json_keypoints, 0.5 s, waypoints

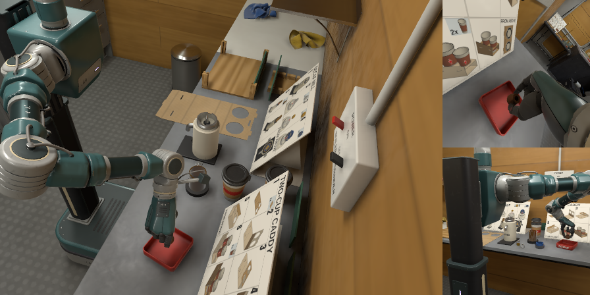R 501 -336 74, -1 -1 -100, 22 -98 0, 13, tips 15 27 124, 15 65 125, 7 45 63, -10 42 56, -22 42 51. Base. Camera 689 -745 912, -12 68 -72, 96 25 8
{"arm": {"points": [501.9, -335.1, 194.4, 497.5, -319.5, 74.4, 504.7, -351.9, 74.5], "thumb": [15.2, 26.9, 124.0], "index": [14.9, 65.3, 125.0], "middle": [6.5, 44.7, 62.8], "ring": [-10.4, 42.0, 56.2], "little": [-21.9, 41.5, 50.8]}, "base": [0.0, 0.0, 0.000]}

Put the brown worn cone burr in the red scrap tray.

{"arm": {"points": [501.8, -334.4, 140.6, 498.8, -325.3, 20.6, 503.2, -344.8, 20.7], "thumb": [16.9, 43.8, 119.3], "index": [18.1, 49.5, 120.4], "middle": [6.5, 44.8, 62.8], "ring": [-10.7, 42.2, 56.0], "little": [-21.2, 40.7, 51.3]}, "base": [-0.1, 0.0, 0.000]}
